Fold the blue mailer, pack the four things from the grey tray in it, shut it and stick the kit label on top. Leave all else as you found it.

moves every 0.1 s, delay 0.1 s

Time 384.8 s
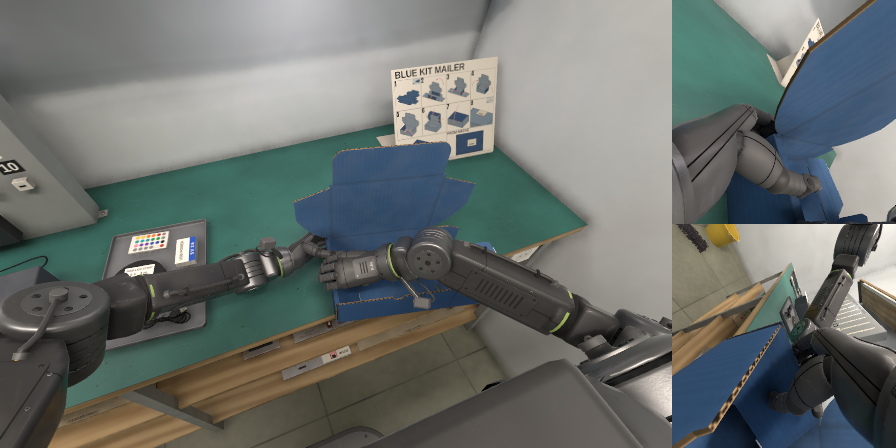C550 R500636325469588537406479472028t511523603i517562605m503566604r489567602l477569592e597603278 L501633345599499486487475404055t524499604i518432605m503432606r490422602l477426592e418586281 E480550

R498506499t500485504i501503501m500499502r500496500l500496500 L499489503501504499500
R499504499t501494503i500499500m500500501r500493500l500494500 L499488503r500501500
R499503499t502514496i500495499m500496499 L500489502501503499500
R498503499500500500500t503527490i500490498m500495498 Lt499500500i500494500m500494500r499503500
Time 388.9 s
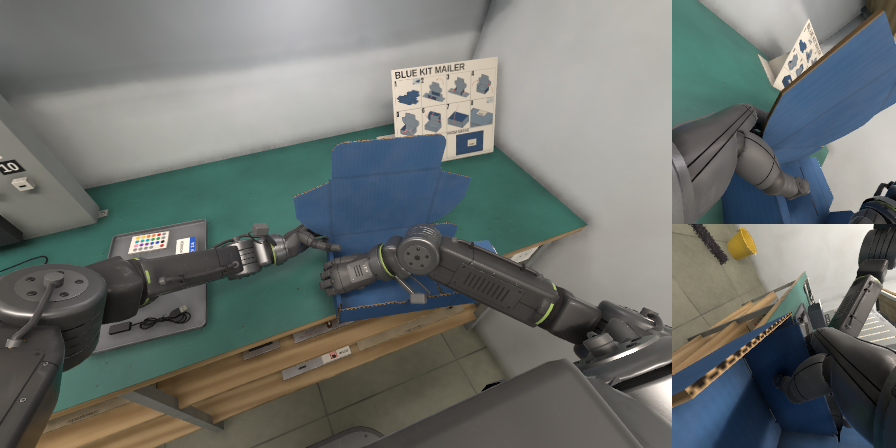C550 R499640324472590533408485463003t514538601i517554604m503553604r489551602l477553591e594604281 L498628347598498480480476405058t513496605i518426606m503425606r489425602l477425592e419581283 E480550

L449505472500499500500t500495500i500502500m500502500
L462506457501496500500t500498500r500502500l500501500
L481507443501494500500t500494500i500503500
L497507435502493501500t501485499i500508500m500505499r500503500l500503500
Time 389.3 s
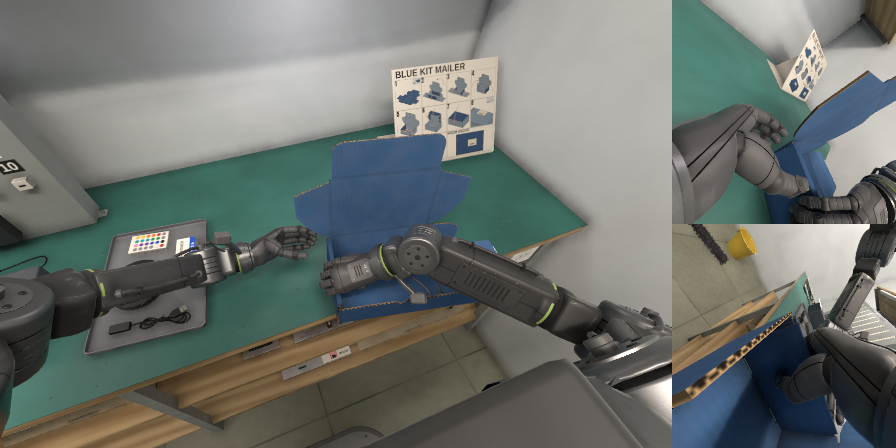C550 R499640324472590533408485463003t514538601i517554604m503553604r489551602l477553591e595603281 L482629340598498480480476405054t513493605i518427606m503426606r489426602l477425592e406579277 E480550

Rt504531476r500498500 L507507431501493501500t500498500i500501500m500501500
L512506430502492501500t500492499i500506500m500505500r500503500l500502500
L513506430502492500500t499506500i500499500m500501500
L514506431502492500500t500504500i500501500m500503500r500503500l500502500
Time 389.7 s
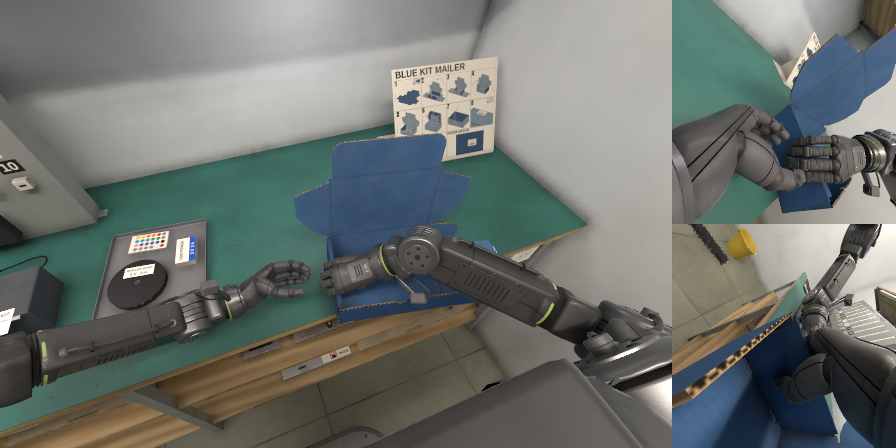C550 R499640324472590533408485463002t514538601i517554604m503553604r489552602l477553591e595603281 L482632320599500489489477403043t513486605i518431606m503429605r489429602l477428592e392587260 E480550

L519506434501492500500m500501500
L528506441501493500500
L542504460501495500500
L554502480
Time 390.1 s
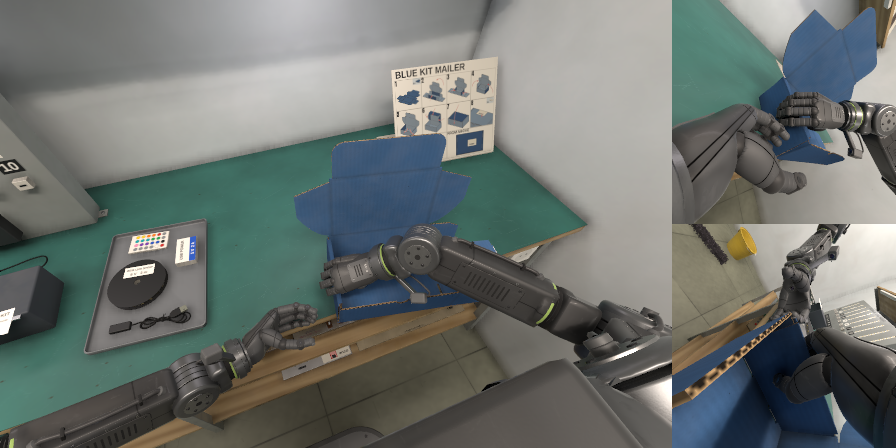C550 R499640325472590533408485463002t514538601i517554604m503553604r489551603l477553591e595603282 L487634299600500498498479402044t513489604i518432606m503432605r489432602l477430592e389601235 E480550

L559501498
Rt505532475m500492497 L556500508
L540500514
L523500517
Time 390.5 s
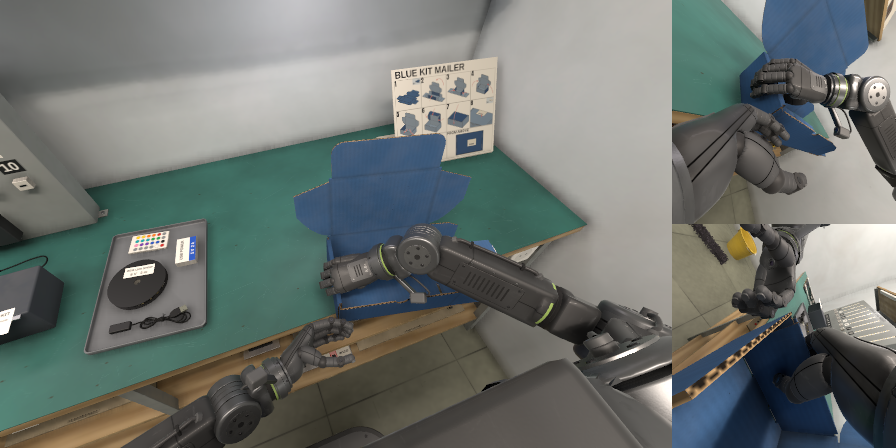C550 R499640325472590533408485463002t514538601i517554604m503553604r489552603l477553591e594604282 L505635295600500500500479402045t513489604i518432606m503432605r489432602l477430592e405618225 E480550

L508500517
L502499516
L499499512m501496500
L499499507m501492500
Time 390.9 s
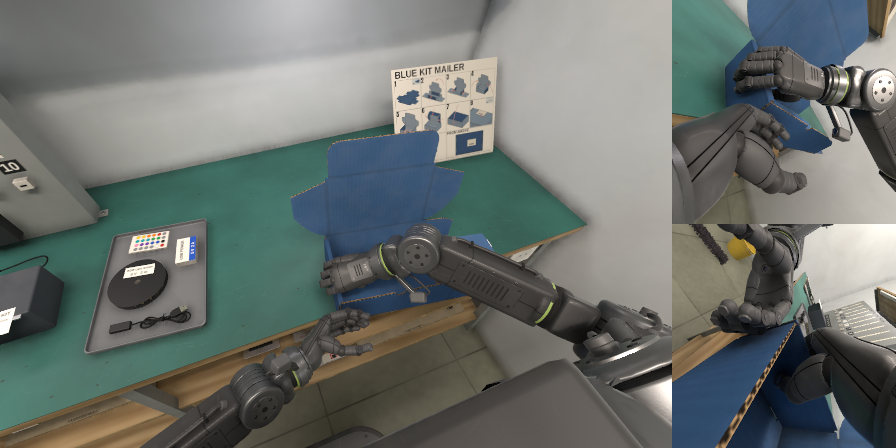C550 R499640325471590533408485463002t513539601i517554604m503553604r489553603l477554591e594604282 L510635300600500501501479402041t513489604i518432606m503438605r489432602l477430592e412621228 E480550

L499499497m501488500
Ri500481493m501491497r500495498l501498500 L497499488m501486500
L481499481m501486500
L462499479m500490500
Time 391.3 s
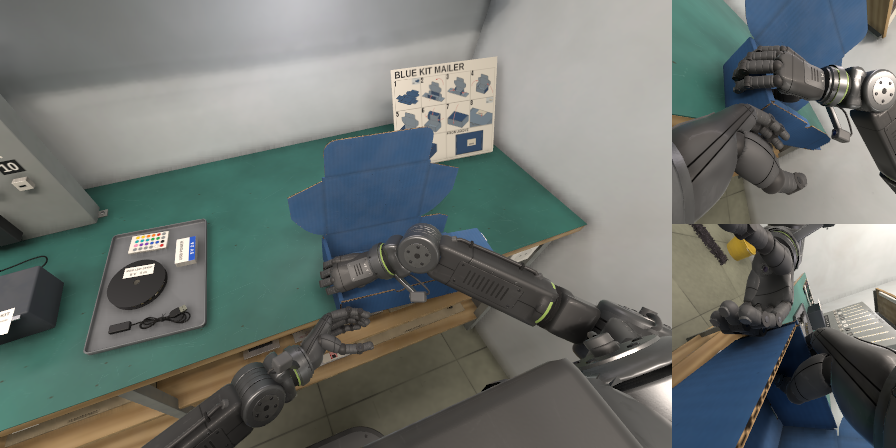C550 R499640325471590533409484462003t512539601i517554605m503554604r489553603l476555591e594604282 L510635299600500501501479402044t513490605i518432606m504434605r489432602l477430592e412621226 E480550

L446499482m500498500
L439498492t500501500i500499500m499503500r500498500l500499500
L444497513499503499500m499505500
L454495534499506499500t500502500i500497500m500502500r500497500l500498500
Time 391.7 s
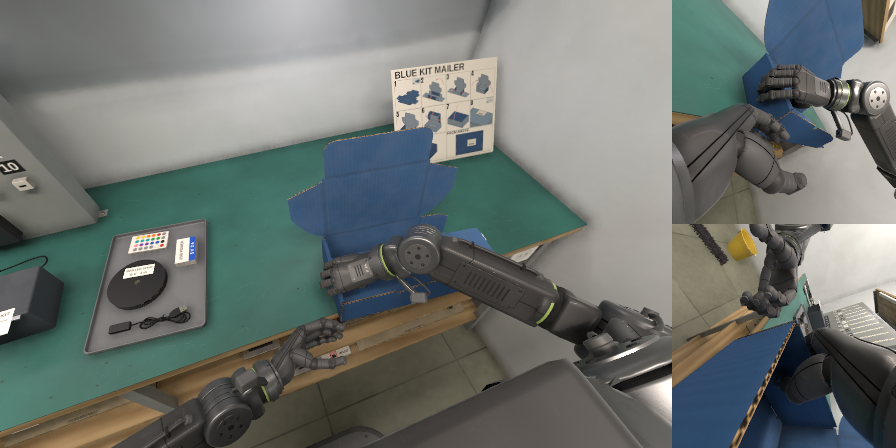C550 R499640325471590534409484462003t513539601i519554605m503554605r488553603l477554592e594603282 L496635294600501501501479402048t513490605i518432606m504427605r489432602l477430592e397612226 E480550

L467493553499508499500m500501500
L476492563499509500500t500503500i500497500m500498500r500498500l500497500
L482491567499509500500l500499500
L485491568498509501500t500503500i500498500m500498500r500498500l500498500
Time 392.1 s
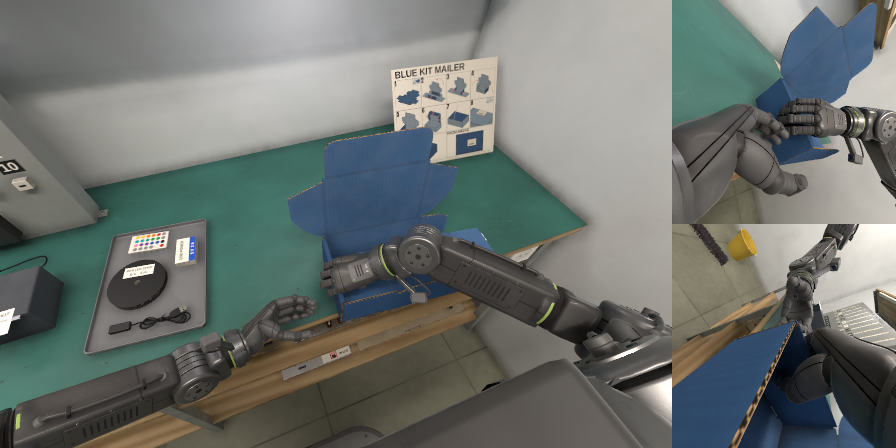C550 R499640325471590534409484462003t513539601i519554605m503554605r488553603l477554592e595603281 L484633307600499494494478403050t513492605i518429606m503429605r489429602l477427592e389594248 E480550

L487491568498509501500i500498500m500498500r500498500
Rt507532474r501495499l500497500 L490491568498509501500t500503500i500497500m500498500r500497500l500498500
L499491564499508500500t500502500
L511490557499506500500
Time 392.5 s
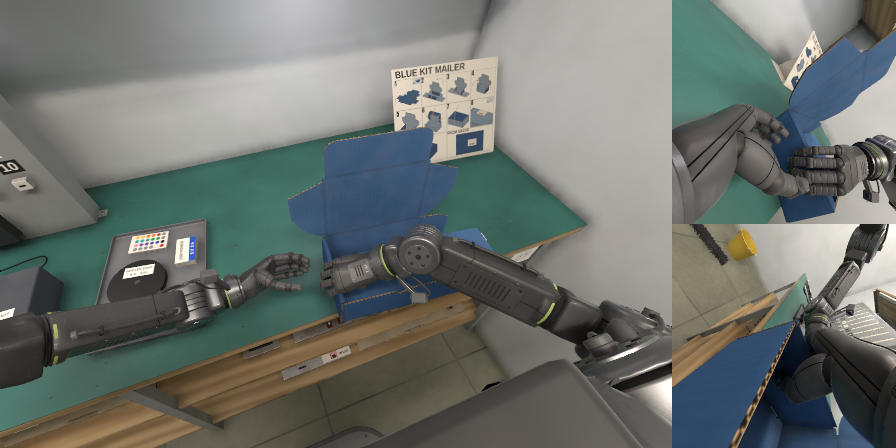C550 R499640324471590534409484462002t513539601i519554605m503554605r488553603l477554592e595603281 L480631329599498483483477404055t513495605i518427606m503427605r489426602l477424591e397581269 E480550

L529491543499504500500
Rr501496499l501496499 L542492529
L547496515
R500503498 L545498505
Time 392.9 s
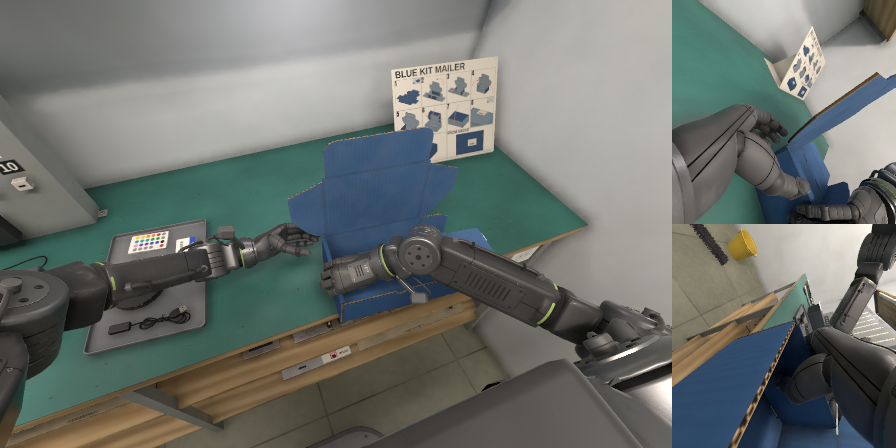C550 R499640324471589534409484462002t513539601i519554605m503554605r489553603l477554592e595603281 L487628345597498476477476406057t513496605i518425606m503426605r489425602l477424591e412579281 E480550

L538500498500499500500
L530500495
L519501495
L510500496
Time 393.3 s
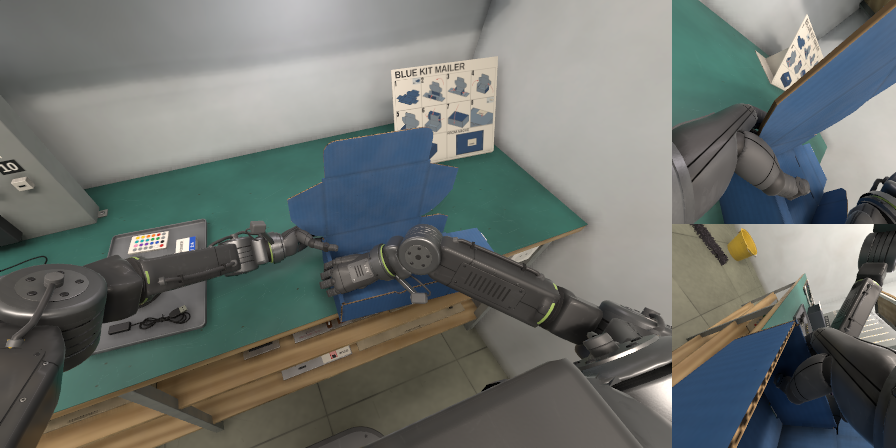C550 R499640324471589534409484462002t513539601i519554605m503554605r489553603l477554592e594603281 L500627346597498477477476406058t513496605i518425606m503426605r489425602l477424591e419581283 E480550

R500503498
hold
Lr501501501
hold
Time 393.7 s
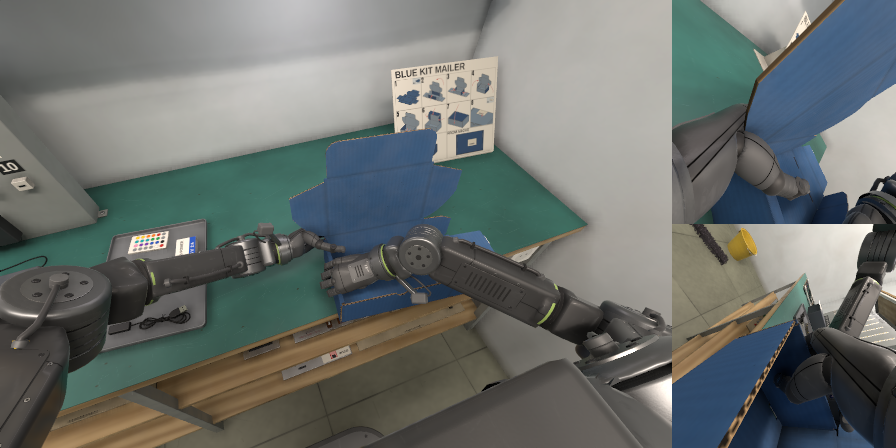C550 R499640324471590534409485462002t514539601i519554605m503553605r489553603l477554592e595603281 L502628346597498477478476406058t513496605i518425606m503425605r490424602l477424591e420582283 E480550

R500499499500500500500
Lr500502500
Rt507532473 Lm500502501
Lr500502500
R500499499500500500500
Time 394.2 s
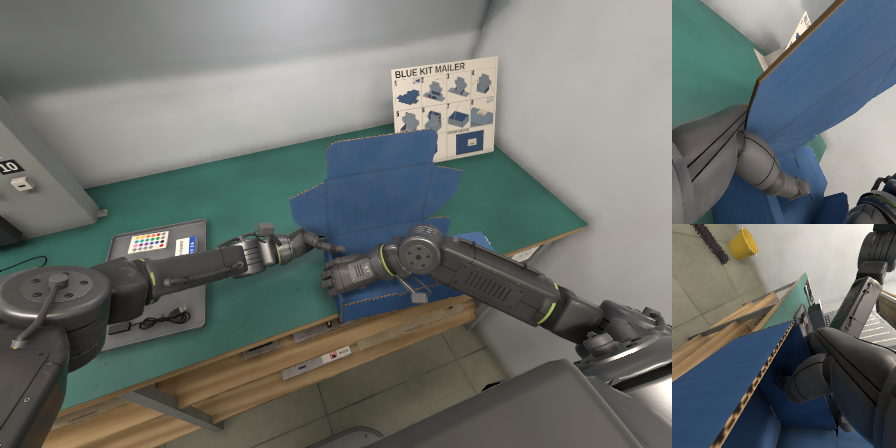C550 R499640324471590534409485462002t514539601i519554605m503553605r489553603l477553592e595603281 L502628346597498477477476406058t513496605i518425606m503425605r490424602l477424591e420582283 E480550

Lr500502500
Lm500502500
hold
R499500499t504525483i498486495m501494498r500498499l500498500 L500500498
R499502498500500501500t501508496i499496499m500498499r500499500l500499500 L500504498500500502500
R499503498t500499500i501500500m499500500r500501500l500501500 L500507498500500504500
